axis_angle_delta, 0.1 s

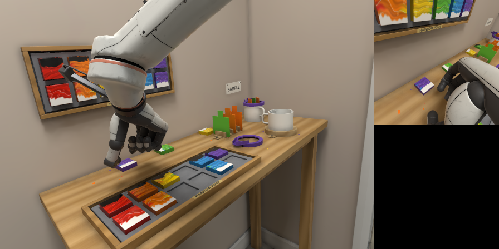R 601 248 64, 30 29 -91, 69 -72 0, 31, tips 22 30 158, 23 103 160, 9 61 105, -14 57 93, -30 55 85. Base. Camera 44 326 280, 87 -42 -26, -45 -89 -10

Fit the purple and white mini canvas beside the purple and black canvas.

position: 3.0 -0.5 -0.2; rotation: -0.03 0.02 -1.00 9.5; gripper: 3.1; thumb: 0.0 0.0 0.0; index: 0.0 0.0 0.0; middle: 0.0 0.0 0.0; ring: 0.0 0.0 0.0; little: 0.0 0.1 -0.1
